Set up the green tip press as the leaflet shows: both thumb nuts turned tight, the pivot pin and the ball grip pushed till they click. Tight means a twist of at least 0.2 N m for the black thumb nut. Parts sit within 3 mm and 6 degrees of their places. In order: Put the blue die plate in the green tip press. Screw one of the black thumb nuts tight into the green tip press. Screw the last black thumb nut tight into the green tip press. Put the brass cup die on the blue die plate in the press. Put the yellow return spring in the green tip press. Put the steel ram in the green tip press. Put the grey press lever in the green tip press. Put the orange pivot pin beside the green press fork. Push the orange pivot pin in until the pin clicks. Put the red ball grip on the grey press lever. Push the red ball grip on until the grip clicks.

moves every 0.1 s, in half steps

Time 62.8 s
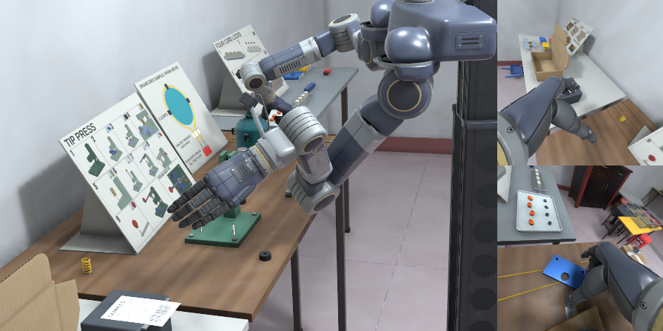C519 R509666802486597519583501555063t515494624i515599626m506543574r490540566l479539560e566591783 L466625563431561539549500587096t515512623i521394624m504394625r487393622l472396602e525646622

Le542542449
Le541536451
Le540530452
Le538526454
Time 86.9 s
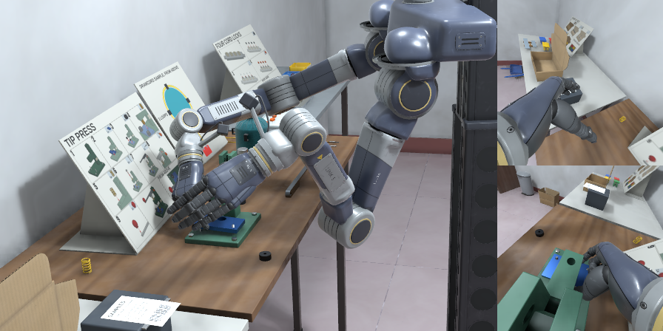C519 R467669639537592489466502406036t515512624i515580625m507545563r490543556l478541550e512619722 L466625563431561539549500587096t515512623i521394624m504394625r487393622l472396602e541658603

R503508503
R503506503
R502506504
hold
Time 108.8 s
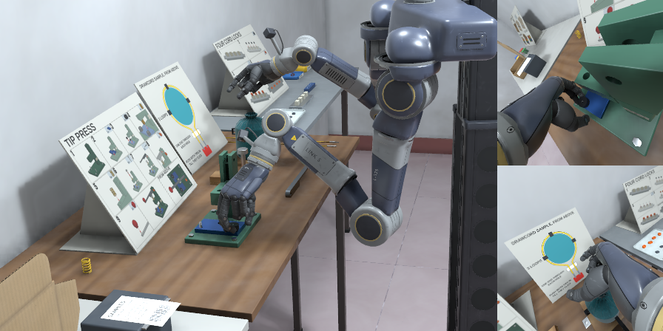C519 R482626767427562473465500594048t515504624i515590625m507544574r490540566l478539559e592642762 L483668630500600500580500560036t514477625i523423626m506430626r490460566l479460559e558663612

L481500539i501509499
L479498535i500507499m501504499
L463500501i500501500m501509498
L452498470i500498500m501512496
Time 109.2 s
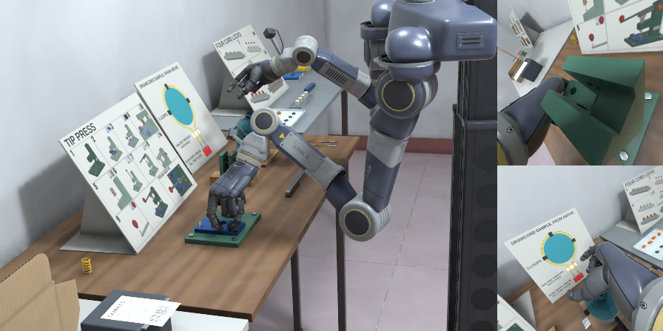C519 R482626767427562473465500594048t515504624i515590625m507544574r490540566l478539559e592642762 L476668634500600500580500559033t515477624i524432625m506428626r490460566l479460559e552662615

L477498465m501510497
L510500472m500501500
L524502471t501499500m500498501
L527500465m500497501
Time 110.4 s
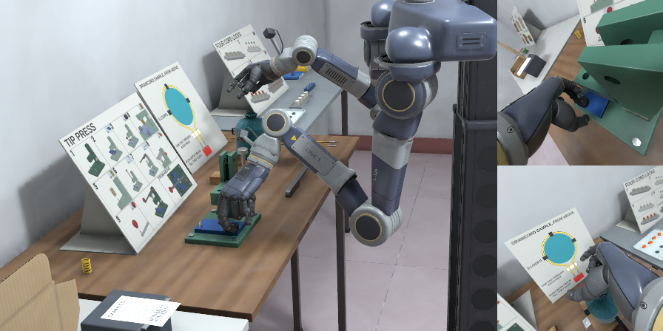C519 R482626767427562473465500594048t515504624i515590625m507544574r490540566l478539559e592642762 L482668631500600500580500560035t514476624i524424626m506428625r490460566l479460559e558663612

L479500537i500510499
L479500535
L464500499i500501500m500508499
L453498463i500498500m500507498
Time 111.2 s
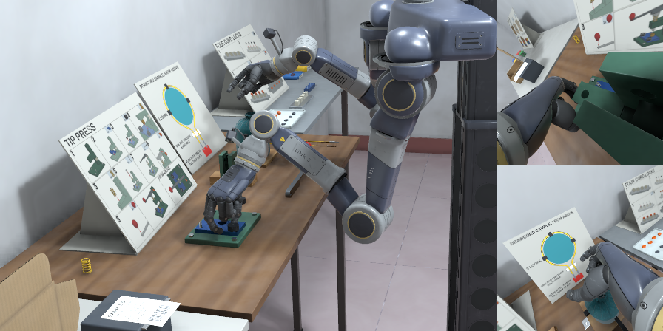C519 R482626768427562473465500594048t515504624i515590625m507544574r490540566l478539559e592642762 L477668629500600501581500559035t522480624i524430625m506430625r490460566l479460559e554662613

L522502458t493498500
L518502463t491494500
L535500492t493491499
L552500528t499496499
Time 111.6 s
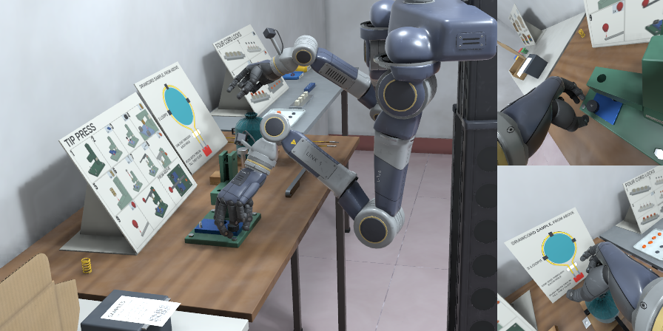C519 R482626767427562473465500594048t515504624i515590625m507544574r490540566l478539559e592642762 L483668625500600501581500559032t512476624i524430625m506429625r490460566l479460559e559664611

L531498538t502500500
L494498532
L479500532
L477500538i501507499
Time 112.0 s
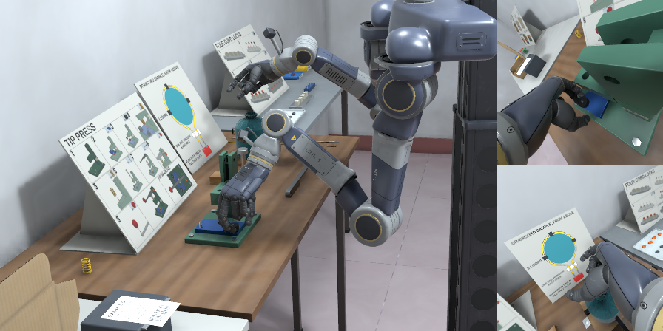C519 R482626767427562473465500594048t515504624i515590625m507544574r490540566l478539559e592642762 L482668631500600500580500560036t515477624i524424626m506427626r490460566l479460559e558663612

L479498537i500509499
L485498537i500507499m501505499
L492500525i500501500m501509498
Li500498500m500509498
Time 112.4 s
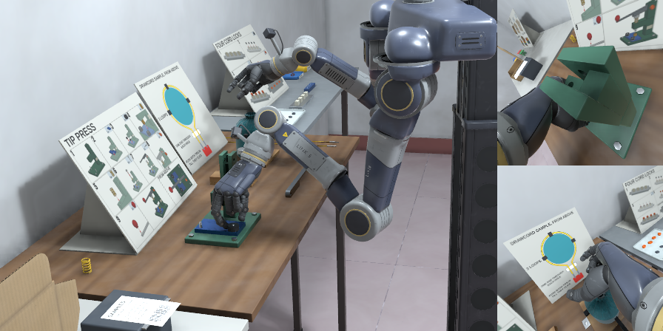C519 R482626768427562473465500594048t515504624i515590625m507544574r490540566l478539559e592642762 L479668637500600500580500560032t515477625i524431625m507428625r490460566l479460559e553662615

Li500498501m500506499
Li500498501
L497500497
L475500477m499504499
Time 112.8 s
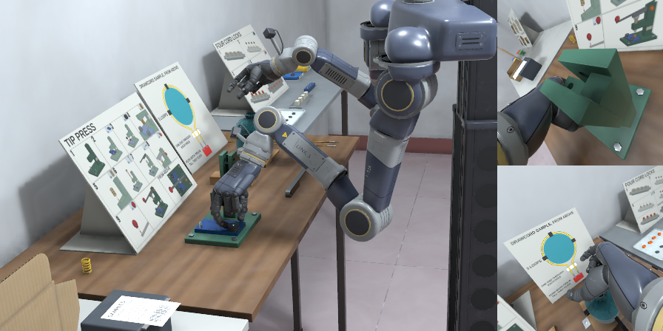C519 R482626767427562473465500594048t515504624i515590625m507544574r490540566l478539559e592642762 L479668637500600501580500559032t515477625i524429626m507431625r490460566l479460559e553662615

L456500456
L476500460i500501500m500498500
L510500472m500497501
L525502474t501499500m500497501
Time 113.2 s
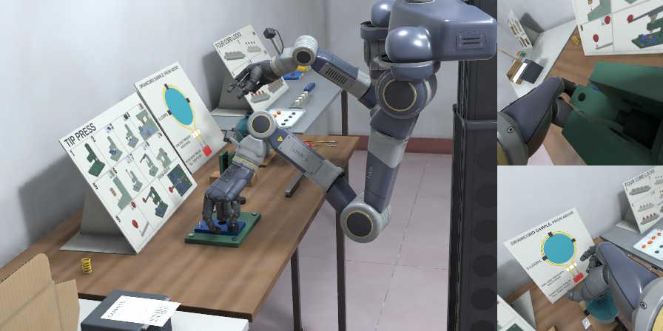C519 R482626768427562473465500594048t515504624i515590625m507544574r490540566l478539559e592642762 L475668630500600501581500559032t519477625i524430626m506431625r490460566l479460559e553662614

L528500466
L523500459t493498499m500499500
L519500461t491494499
L535500492t493491499
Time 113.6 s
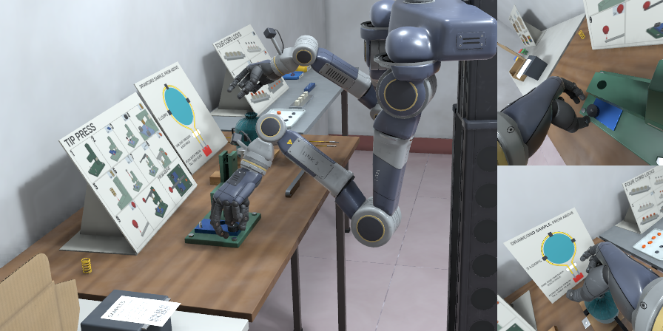C519 R482626767427562473465500594048t515504624i515590625m507544574r490540566l478539559e592642762 L480668623500600500580500559033t514478624i524430626m506430625r490460566l479460559e558663611

L552500528t499496500
L531500538t501500500
L494500532t502501500
L479500532i500503499
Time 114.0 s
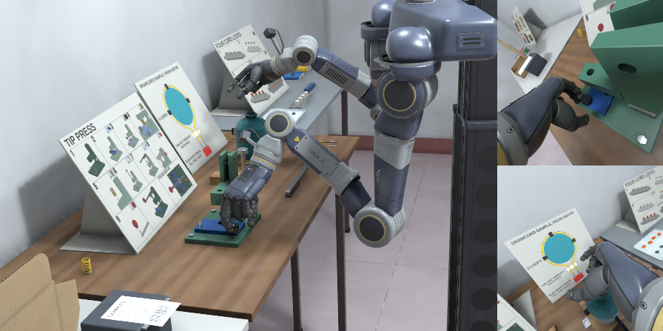C519 R482626767427562473465500594048t515504624i515590625m507544574r490540566l478539559e592642762 L485668629500600500580500560035t514476624i523424626m506430625r490460566l479460559e559663611

L477500538t501501500i501507499
L479498537i500509498
L479498537i501510498
L463498511i501514498m501505499
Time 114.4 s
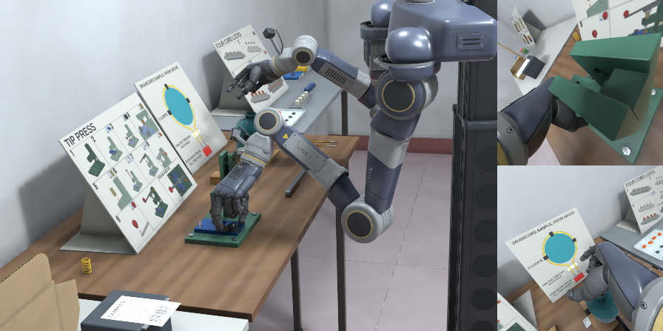C519 R482626767427562473465499594048t515504624i515590625m507544574r490540566l478539559e592642762 L478669634500600499579500561040t515477624i522419626m506426626r490460566l479460559e554662614

L453498482t501494499i502507498m500505498r500500499
L476500472t501489498i500505499m500506498r500500497l500500498
L509500474t500501500i500499500m500499500r500499500l500501500
L523502469i500501501m500499501r500500501
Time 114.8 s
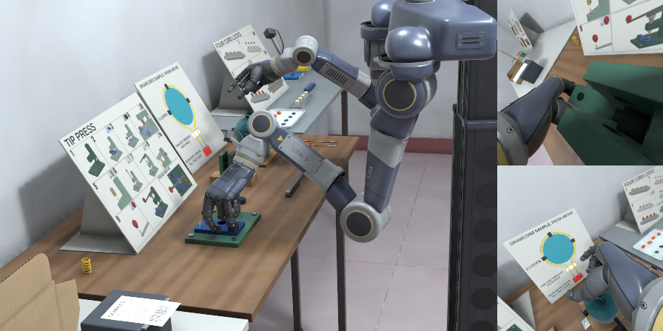C519 R482626768427562473465500594048t515504624i515590625m507544574r490540566l478539559e592642762 L475668630499600501581500559028t520472624i523429625m506431625r490460565l479461559e553662614

L526500462t497507501
L523502457t492505501
L520502460t492499500
L535500492t492493499
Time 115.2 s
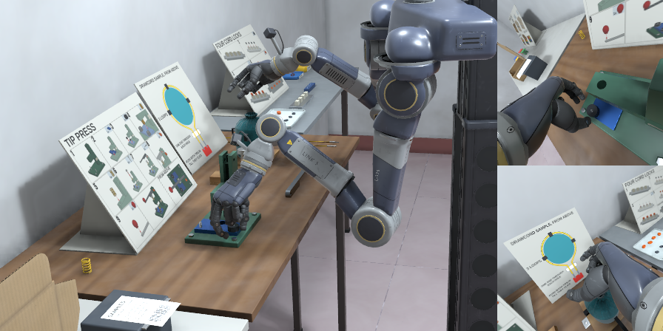C519 R482626767426562473465500594048t515504624i515590625m507544574r490540566l478539559e592642762 L480668623500600500580500559036t515481625i524429625m506430625r490460566l479461559e558663611

L552500528t498496499
L532498537t500497500
L494498532
L476500532i501503499
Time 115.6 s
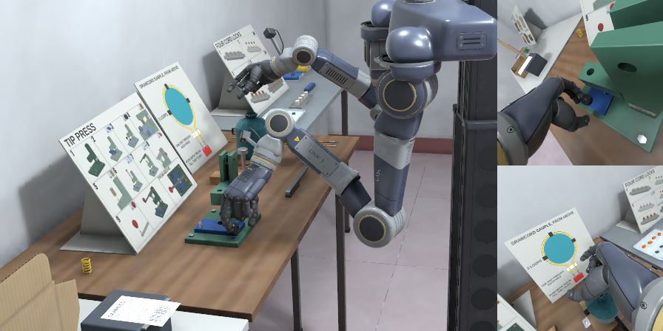C519 R482626767427562473465500594048t515504624i515590625m507544574r490540566l478539559e592642762 L484668630500600500580500560036t514477625i523423626m506430625r490460566l479461559e559664611

L475500536i501507499
L479498537i501509499
L478498536i500508499
L465500502i500502500m501508498
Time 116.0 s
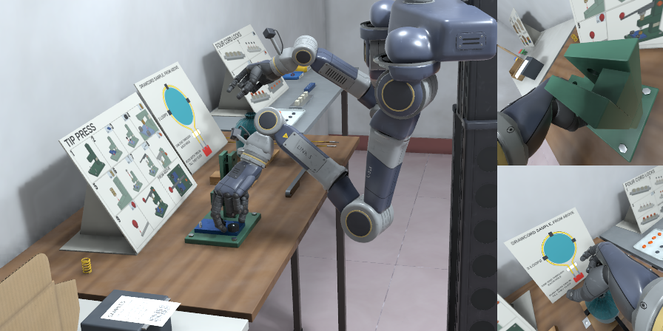C519 R482626767427562473465500594048t515504624i515590625m507544574r490540566l478539559e592642762 L478668635500600500580500560036t514477625i524432625m505421627r490460566l479461559e554662615

L453498472i500499500m502512497
L475498464t501500500m501510497
L509500474i500498500m500501499
L523502472m500498500
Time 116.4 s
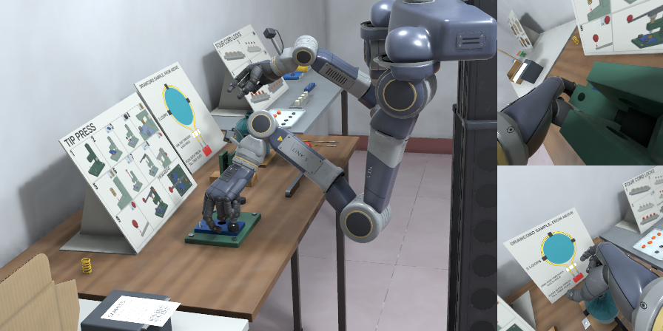C519 R482626768427562473465500594048t515504624i515590625m507544574r490540566l478539559e592642762 L475668631500600500581500559031t517477625i524430625m506433624r490460566l479461559e553662614

L527500465t498499499m500497501
L523502459t493499499
L519502461t492496499
L535500490t492491498
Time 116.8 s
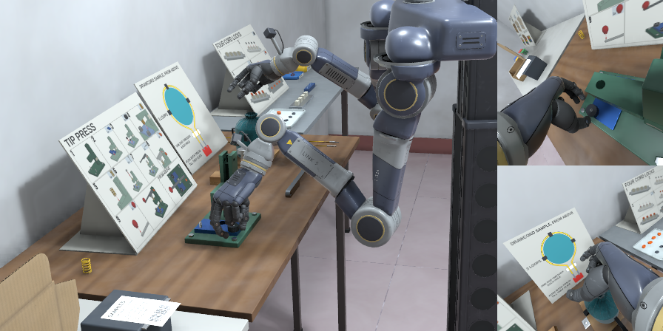C519 R482626767426562473465500594048t515504624i515590625m507544574r490540566l478539559e592642762 L480668624500600500580500559034t515479624i524430625m506430625r490460566l479461559e558663611

L552498525t497494499
L530498536t499499500
L496498533t501501501
L478500533
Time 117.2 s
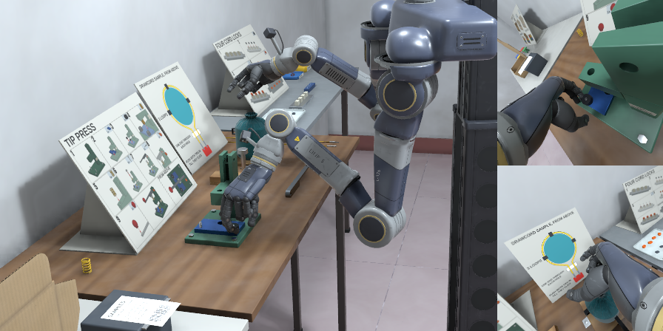C519 R482626767427562473465500594048t515504624i515590625m507544574r490540566l478539559e592642762 L485668629500600500580500560034t514476624i523424626m506430625r490460566l479461559e559664611

L474500538i501506499
L479500537t501500500i500509499
L482498540i500508500
L491498526i500502500m501508498
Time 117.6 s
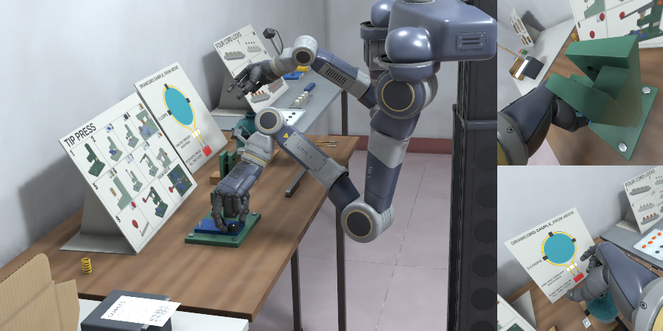C519 R482626767427562473465500594048t515504624i515590625m507544574r490540566l478539559e592642762 L479668636500600500580500560037t515477624i524432625m504418627r490460566l479461559e554662614

Li500499500m502512497
Lm502516496
Li500498500m502518495
L496498507m502521495
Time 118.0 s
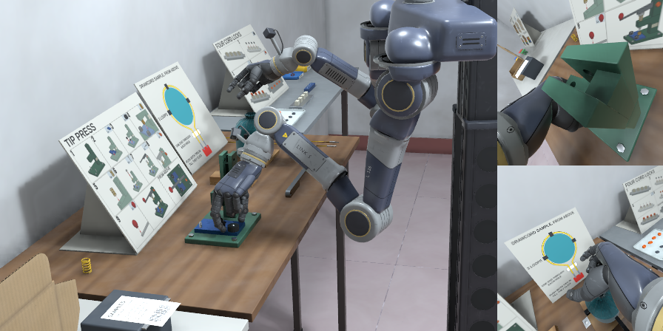C519 R482626767427562473465500594048t515504624i515590625m507544574r490540566l478539559e592642762 L479668636500600499580500561037t515477624i524430625m504419627r490460566l479461559e553662615

L473498488m502522494
L456498469m502523493
L477498468m501517494
L509500474m500496501
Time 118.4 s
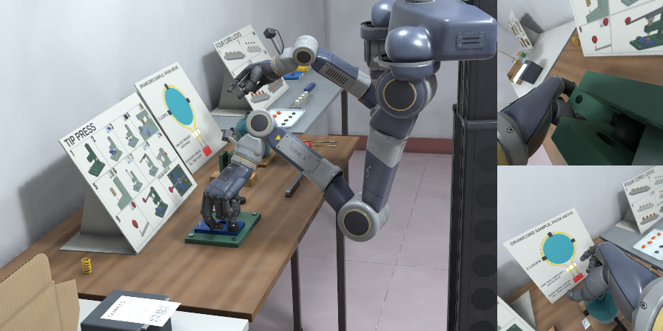C519 R482626768426562473465500594048t515504624i515590625m507544574r490540566l478539559e592642762 L474668631500600500581500559027t515477624i524430625m506442621r490460566l479461559e551661614

L523502472m500489504
L527500465m500489504
L522500458t493500500m500494502
L518502460t491499500
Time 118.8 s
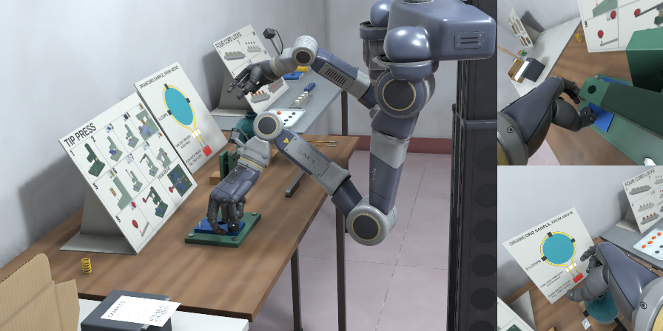C519 R482626768427562473465500594048t515504624i515590625m507544574r490540566l478539559e592642762 L478668626500600501581500559040t526485625i524430625m506430625r490460566l479461559e556663612

L520502483t486496500
L517500517t489490498
L504500532t495496499
L493500528t500499500
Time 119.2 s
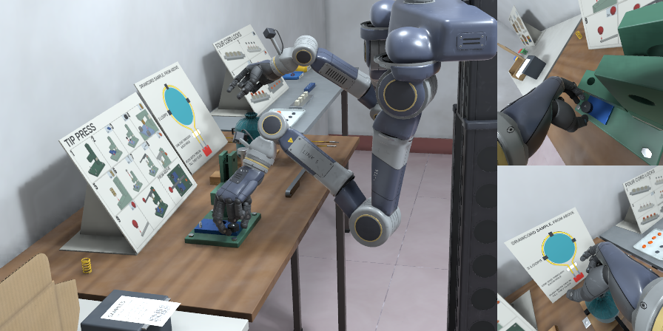C519 R482626767427562473465500594048t515504624i515590625m507544574r490540566l478539559e592642762 L480669629500600500581500559031t512476624i524430625m506430625r490460566l479461559e557663611

L493500515
hold
Lt501501500
hold
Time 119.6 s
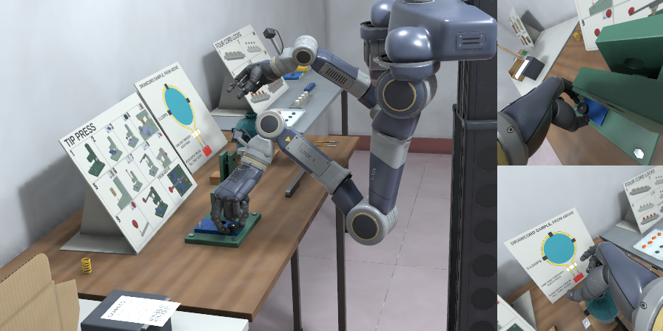C519 R482626767427562473465500594048t515504624i515590625m507544574r490540566l478539559e592642762 L480669630500600500581500559032t515476624i524430625m506430625r490460566l479461559e556663612

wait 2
Lt500495500i500504500m500504500
hold
Li500504500m500504500
Lt501501500i500499500m500504500
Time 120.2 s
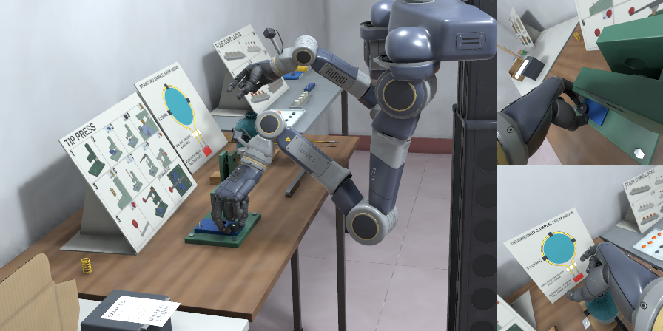C519 R482626767427562473465500594048t515504624i515590625m507544574r490540566l478539559e592642762 L480669630500600500581500559027t514474624i524432625m506434625r490460566l479461559e556663612

Lm500504500
Lm500504500
Lm500505500
Lt501488497i499506499m500504498r500499499l500499499
Lt502476493i498512497m499509495r500500497l501499498
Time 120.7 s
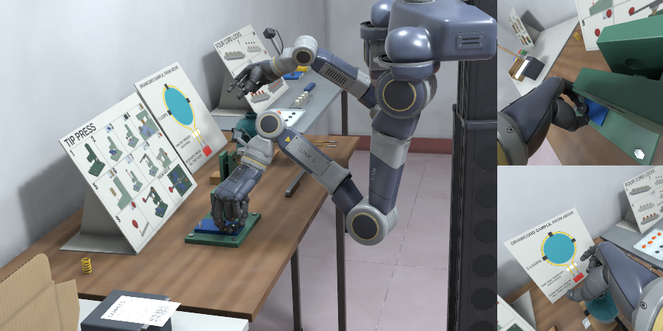C519 R482626767427562473465500594048t515504624i515590625m507544574r490540566l478539559e592642762 L479669630500600500581500559027t515476624i524431625m506437626r490460566l479461559e556663612

Lt504467488i498516496m499514493r500500497l501500497
Lt504471489r500500497l501500497
Lt504471489i499511496m500516493r500500497
Lr500500497l501500498
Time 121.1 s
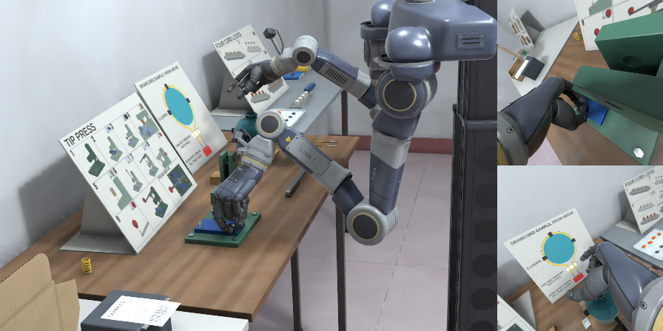C519 R482626768427562473465500594048t515504624i515590625m507544574r490540566l478539559e592642762 L480669630500600500581500559018t514470623i523438624m506437625r490460562l479461556e556663612

Li498511496r500500497l500500498
Ll500500498
Lr500499497l500500498
hold
Lt505471488l500499498
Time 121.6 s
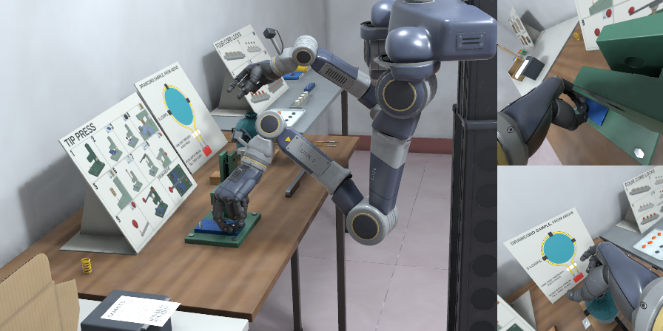C519 R482626767427562473465500594048t515504624i515590625m507544574r490540566l478539559e592642762 L480669630500600500581500559018t514470624i523438624m507438625r490459558l479461553e556663612

L501498498500504500500
L501498498500510500500r500499499
L498498499502518501500
L498498499502526501500l500499499
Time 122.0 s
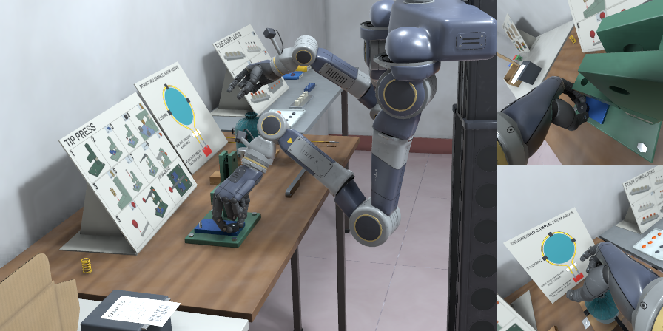C519 R482626767427562473465500594048t515504624i515590625m507544574r490540566l478539559e592642762 L480669630500600500586499551018t516470624i523438624m507438625r490459557l478460552e557663611

L500498500500530500500r499499499
L500498500500532500500
L499498502502534501500
L499498502502534501500t499471488r500499499l500499500
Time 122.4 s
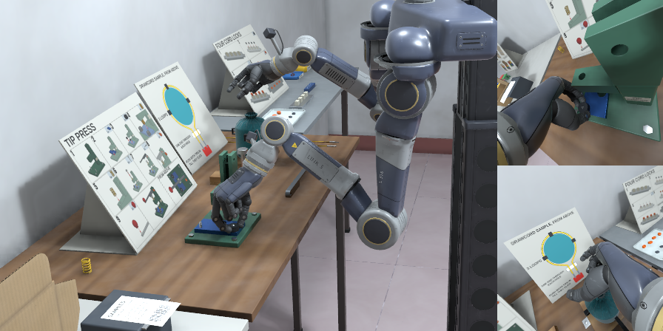C519 R482626767427562473465500594048t515504624i515590625m507544574r490540566l478539559e592642762 L480669629501600500596499529017t520470624i523437624m507440624r490458556l478459551e560664609

L499498504502530501500
L499498504502526501500t496471488m499513494
L499498504502520501500
Lt495471488m499512494
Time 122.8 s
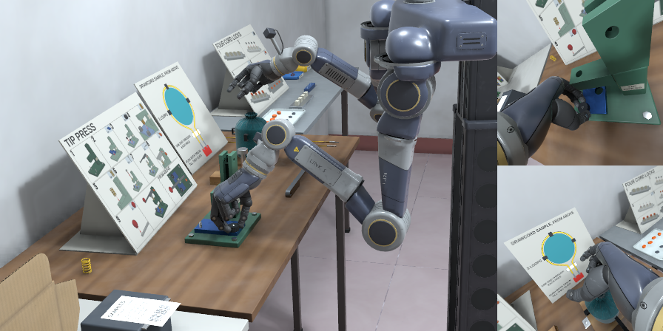C519 R482626767427562473465500594048t515504624i515590625m507544574r490540566l478539559e592642762 L480669629501600500599499514017t520470624i523437624m506440624r490457556l478458551e562664608

hold
Lt494471488
hold
L501500498500500500500
Lt493471488
hold
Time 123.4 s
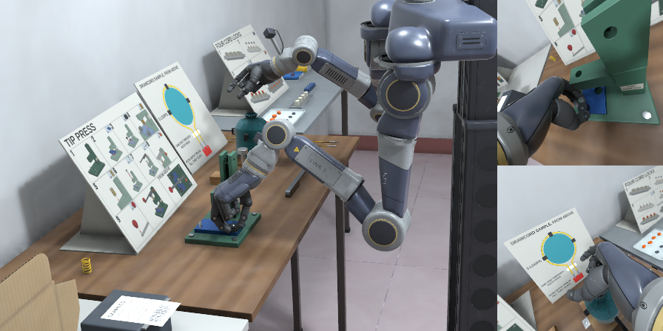C519 R482626768427562473465500594048t515504624i515590625m507544574r490540566l478539559e592642762 L480669630500600500599500514017t519470624i523437624m505440624r490457556l478458551e563664608

hold
L501500498500500500500t492471488
hold
hold
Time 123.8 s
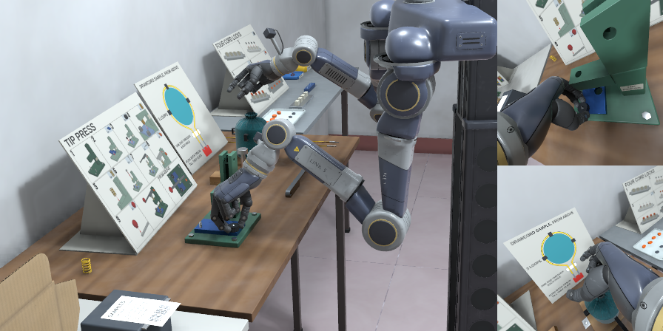C519 R482626768427562473465500594048t515504624i515590625m507544574r490540566l478539559e592642762 L480669630500600500599500515017t517470624i523437624m505440625r490457556l478458551e563664608

hold
Lt496480493i500508498m501509496
Lt498494498i500502499m500503499
Lt500501500i500499500m500499500
Lt500502500i499498500m499498500
Lt500503500i499497500m500496500
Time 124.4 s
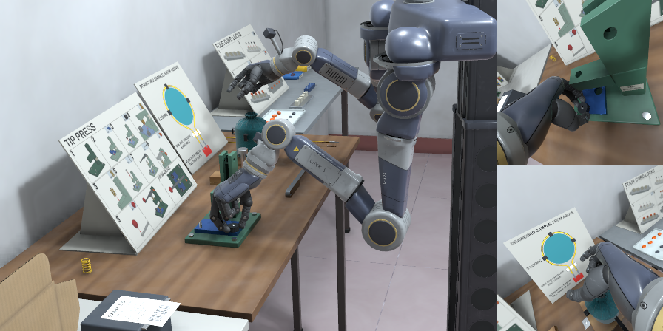C519 R482626767427562473465500594048t515504624i515590625m507544574r490540566l478539559e592642762 L480669630500600500599500514021t518473624i523436624m505438625r490457556l478458551e563664608

Lt499504500i500495500m500494500r500500501
Lt498504500i501495500m501493500r500501502l500501501
Li501497501r500502506l500502503
Lr500501504l500502505
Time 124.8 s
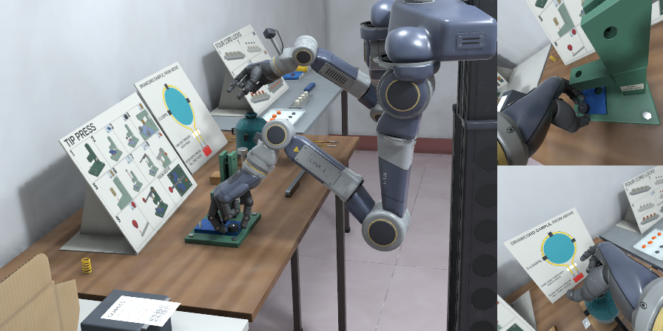C519 R482626767427562473465500594048t515504624i515590625m507544574r490540566l478539559e592642762 L480669630500600500599500514031t516477624i523431625m505431625r490459559l478459553e563664608

Li500499501m501498501r500501503l501501503
Lr500502504l501501505
Li501498500m501499500
Ll501501504
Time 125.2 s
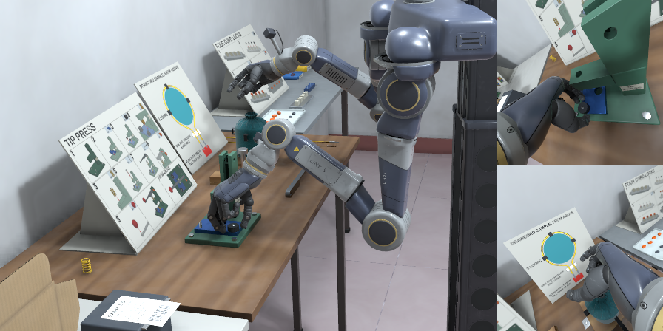C519 R482626767427562473465500594048t515504624i515590625m507544574r490540566l478539559e592642762 L480669630500600500599500514033t516477624i524430625m506429625r490461564l478461558e563664608

L501500498500498500500r500500502
L500500500500488500500r500499501
L499500502500476500500i500498501r500499501
L499500502500470500500r500499501
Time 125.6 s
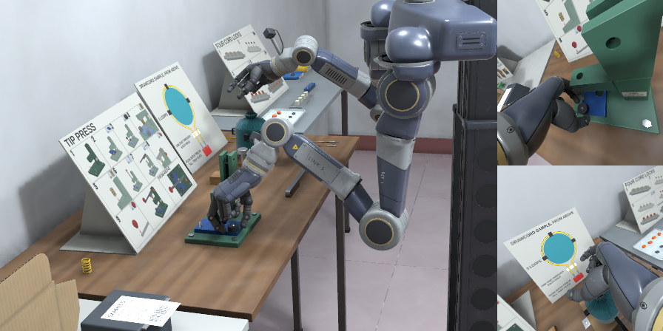C519 R482626767427562473465500594048t515504624i515590625m507544574r490540566l478539559e592642762 L479669630500600500597500526033t516477624i524429625m507429625r490460565l479461560e561664609

L500500500500468500500
L501500498500468500500
L501502498500468500500
L501502498500468500500
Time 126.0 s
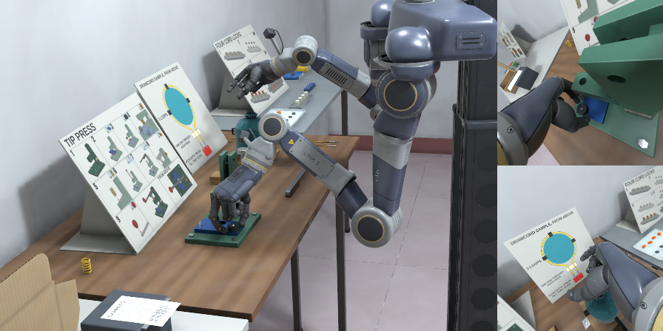C519 R482626768427562473465500594048t515504624i515590625m507544574r490540566l478539559e592642762 L479669630500600500587500549033t516477624i524429626m507429625r490460566l479461560e558663611

L501502498500472500500
L501500498500482500500i499500500
hold
hold
L501500498t500500501i500502500
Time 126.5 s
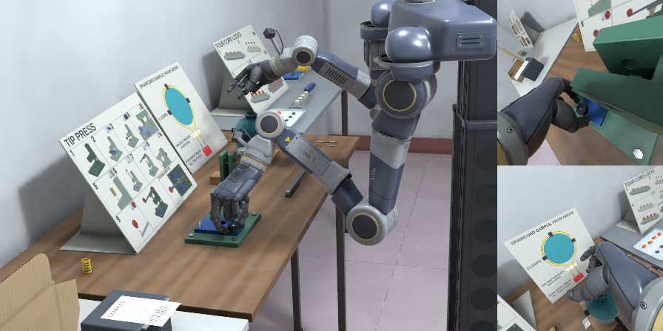C519 R482626767427562473465500594048t515504624i515590625m507544574r490540566l478539559e592642762 L479669630500600500581500558033t515477624i523429626m507429625r490460566l479461560e556663612

Lt500496501i501506500m500504501
Lm500504500
Lt500495500i500502500m500505500
Lt500494500m500506500
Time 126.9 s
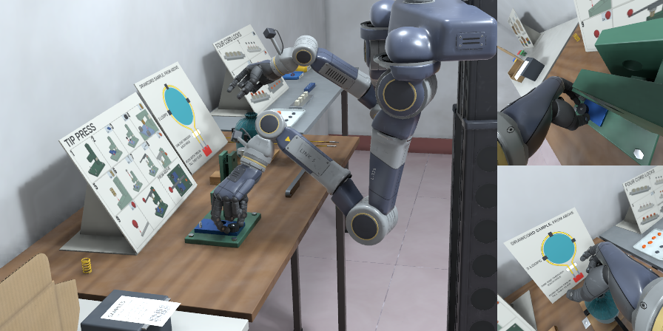C519 R482626767427562473465500594048t515504624i515590625m507544574r490540566l478539559e592642762 L479668630500600500581500558027t515474625i524431626m507434625r490460566l479461560e556663612

Lt500494499
Lt500494499i500501499m500505500
Lt501492498i500506499m500504498
Lt502481494i499511497m499510495r500500497l500500498
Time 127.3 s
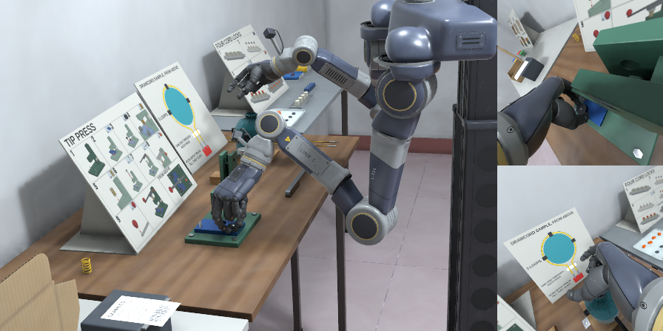C519 R482626768427562473465500594048t515504624i515590625m507544574r490540566l478539559e592642762 L479668630500600500581500558021t515472625i524435625m507436626r490460566l479461560e556663612

Lt503470488i498516495m499515492
Lt503468487i498513495m499516492r500500497l501500497
Lm499517492r500500497l501499497
Lr500500497
